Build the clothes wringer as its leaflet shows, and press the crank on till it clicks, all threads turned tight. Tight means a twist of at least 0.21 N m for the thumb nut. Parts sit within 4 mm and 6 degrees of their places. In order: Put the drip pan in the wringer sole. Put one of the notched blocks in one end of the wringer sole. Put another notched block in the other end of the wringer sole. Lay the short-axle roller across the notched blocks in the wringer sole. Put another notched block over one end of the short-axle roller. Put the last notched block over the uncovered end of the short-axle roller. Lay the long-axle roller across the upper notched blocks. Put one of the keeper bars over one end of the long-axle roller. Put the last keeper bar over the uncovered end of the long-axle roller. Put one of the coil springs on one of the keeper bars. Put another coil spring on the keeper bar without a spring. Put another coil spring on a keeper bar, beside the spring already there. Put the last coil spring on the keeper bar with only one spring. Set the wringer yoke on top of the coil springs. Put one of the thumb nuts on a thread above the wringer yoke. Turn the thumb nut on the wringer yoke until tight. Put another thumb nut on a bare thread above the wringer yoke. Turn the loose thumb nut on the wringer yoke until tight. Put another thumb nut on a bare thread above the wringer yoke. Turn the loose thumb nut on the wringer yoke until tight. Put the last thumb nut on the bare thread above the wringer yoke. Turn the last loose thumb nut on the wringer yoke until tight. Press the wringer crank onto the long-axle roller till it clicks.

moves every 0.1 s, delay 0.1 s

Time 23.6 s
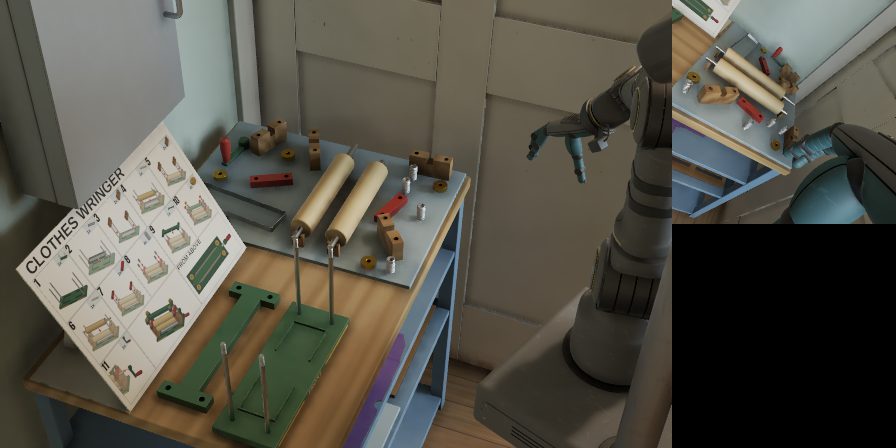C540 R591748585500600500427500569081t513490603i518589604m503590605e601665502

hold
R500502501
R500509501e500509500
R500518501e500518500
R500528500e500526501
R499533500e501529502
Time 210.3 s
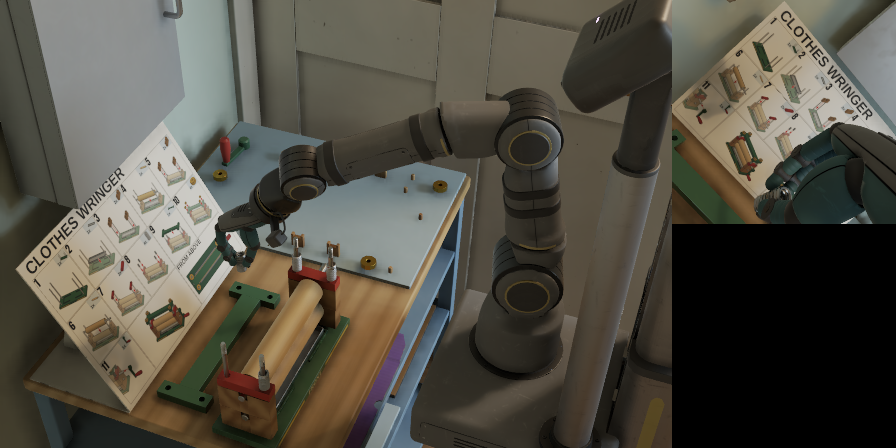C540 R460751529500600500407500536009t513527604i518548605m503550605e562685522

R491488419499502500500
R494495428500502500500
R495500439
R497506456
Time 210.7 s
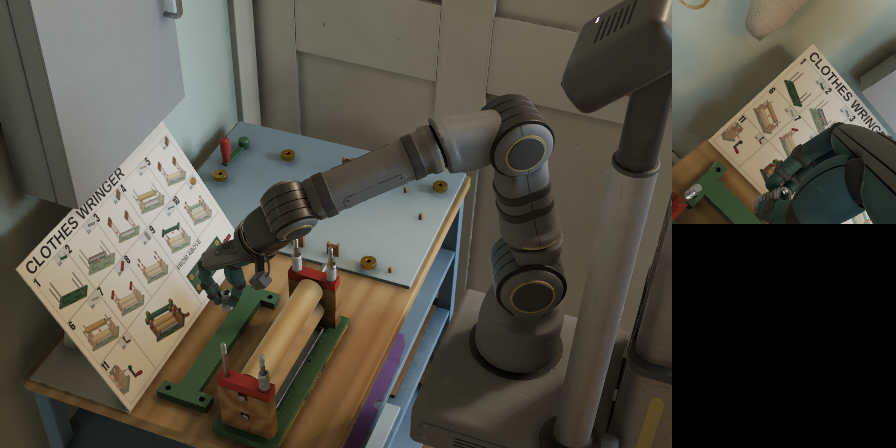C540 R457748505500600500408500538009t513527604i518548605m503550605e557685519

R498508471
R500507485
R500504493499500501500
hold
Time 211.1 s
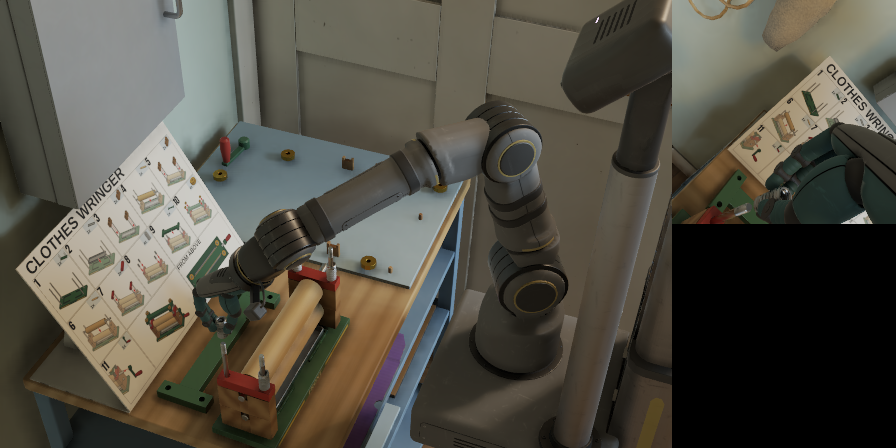C540 R457750495500600500408500539009t513527604i518548605m503550605e553686517

hold
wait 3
R500499502
R500499503
hold
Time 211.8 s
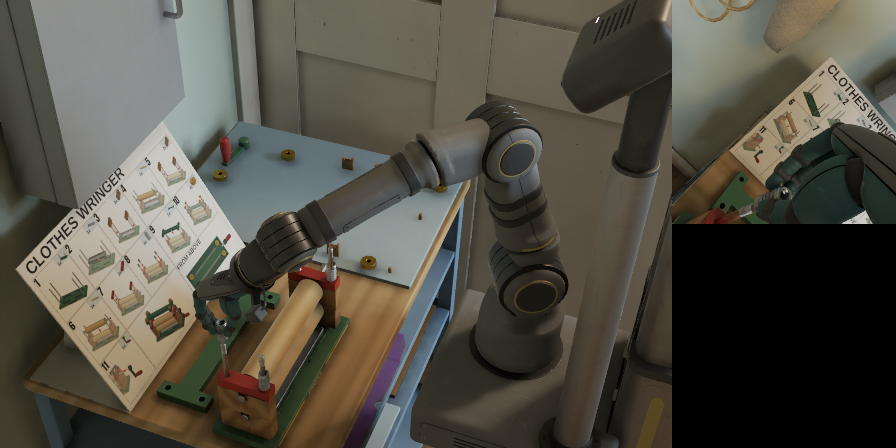C540 R457751495499600500408499539009t513527604i518548605m503550605e553686517

hold
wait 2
R500502500
R500504499501500499500
R500506499
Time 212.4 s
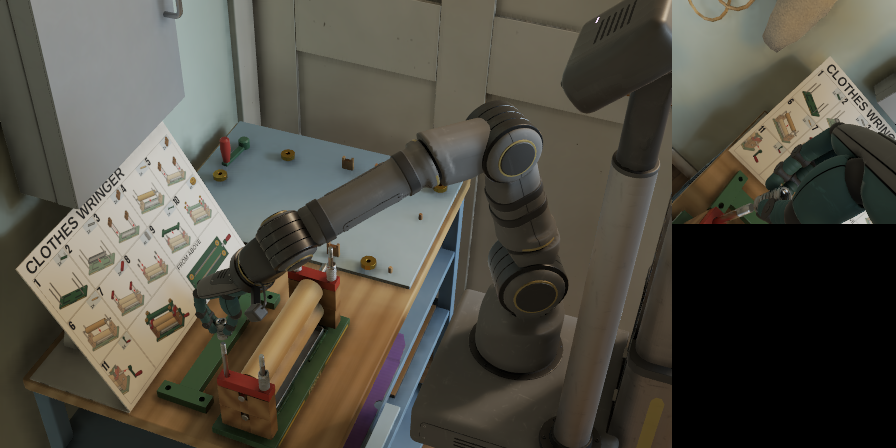C540 R457751495499600500408499539009t513527604i518548605m503550605e553686517

R499506500
R499508500500500500500
R500509501
R500508501
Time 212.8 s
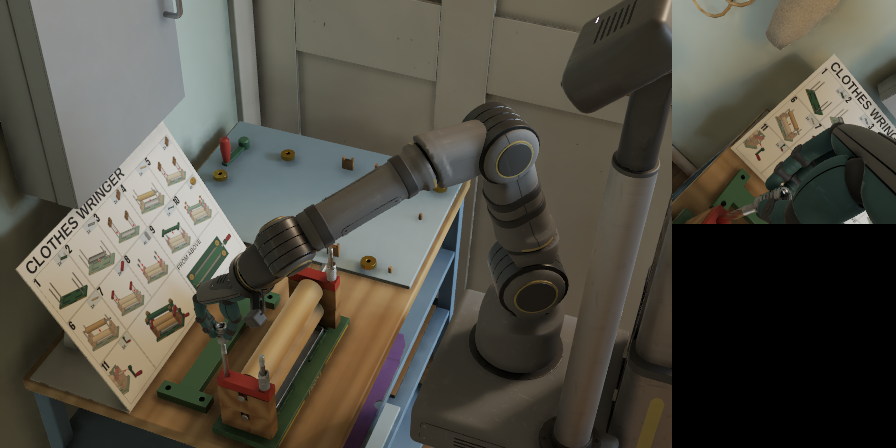C540 R457753494500600501408500539009t513527604i518548605m503550605e552687517

hold
hold
hold
hold
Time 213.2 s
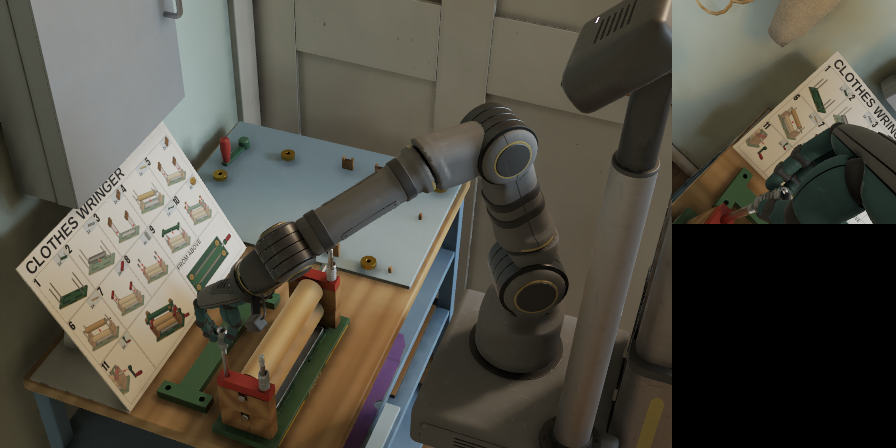C540 R457755494500600500408500539009t513527604i518548605m503550605e551687517

R500502501
R500505501
R500511501
R500517501
R500526501
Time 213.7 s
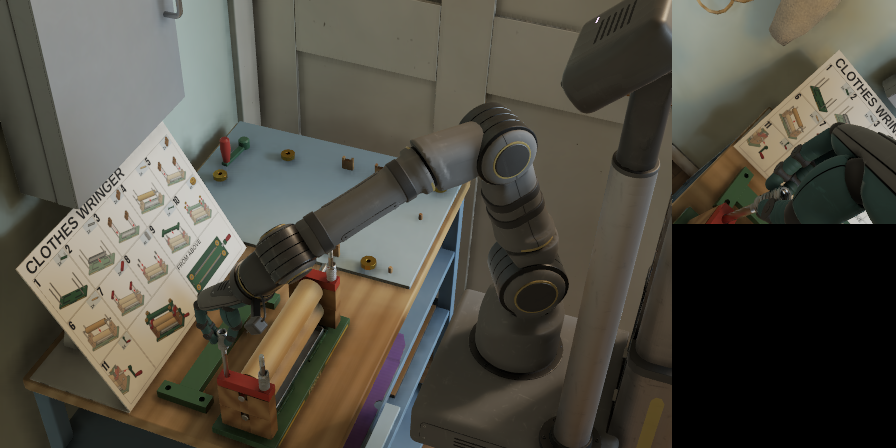C540 R457756494500600500408500539009t513527604i518548605m503550605e551687517

R500532501
R500533501
R500530500
R500522501
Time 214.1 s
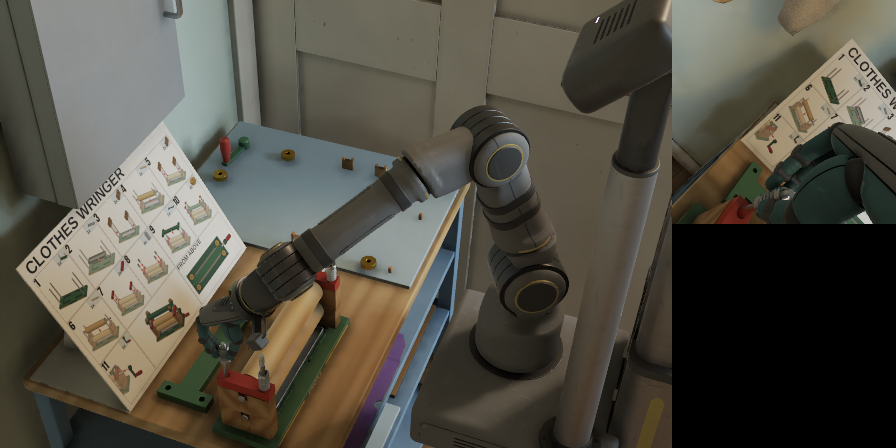C540 R456765495500600500408500539009t513527604i518548605m503550605e548688517

R500514501
hold
hold
hold
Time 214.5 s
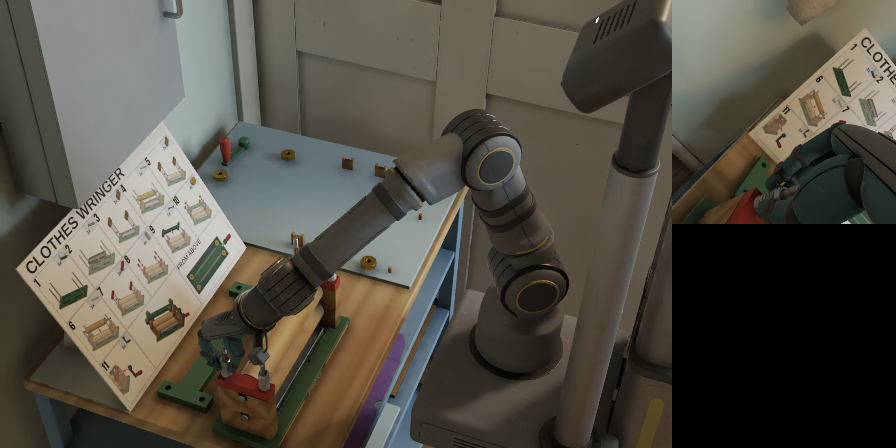C540 R456770495500600500408500539009t513527604i518548605m503550605e546689516

hold
Rt499503499
Rt500501500i500499500m500499500
R500496501t500499500i500501500m500501500
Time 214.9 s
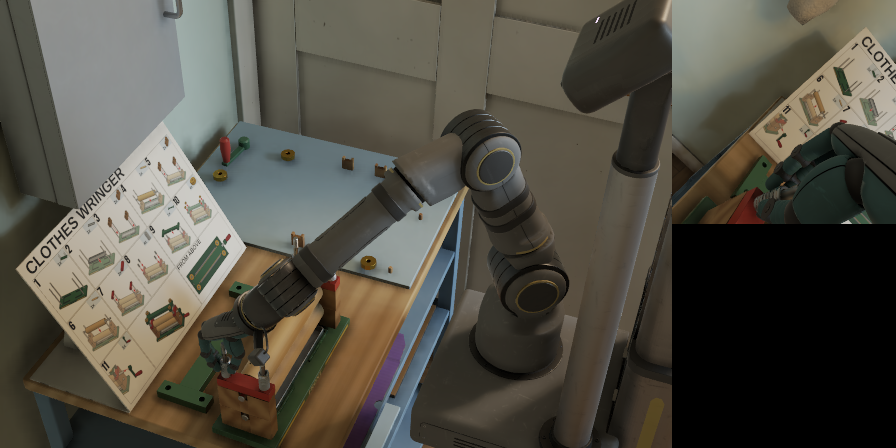C540 R457771495500600500408500539009t513527604i518548605m503550605e546689516

R501492502t500499500i500502500m500502500
R503485506t500498500i500503500m500502500
R506480512501500500500t500498500i500503500m500503500
R510480523502500499500t500494500i500507500m500506500
